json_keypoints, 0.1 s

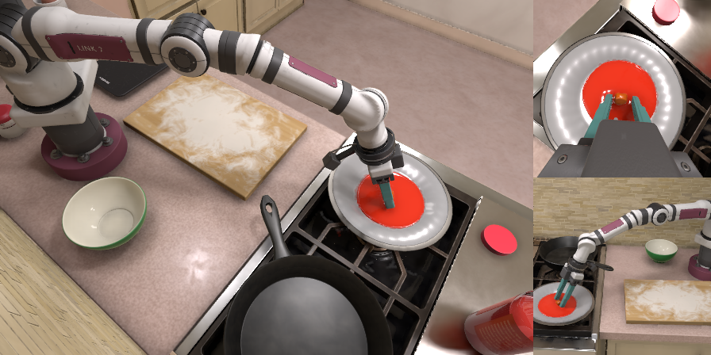R 643 -219 35, 41 -14 -90, -19 -98 7, 36. Camera 325 -533 610, 10 55 -83, 99 -14 3
{"arm": {"points": [592.9, -202.2, 142.9, 647.8, -192.0, 33.2, 637.4, -246.4, 36.9]}}

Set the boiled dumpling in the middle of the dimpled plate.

{"arm": {"points": [592.8, -202.0, 141.9, 647.6, -191.7, 32.1, 637.2, -246.3, 35.9]}}
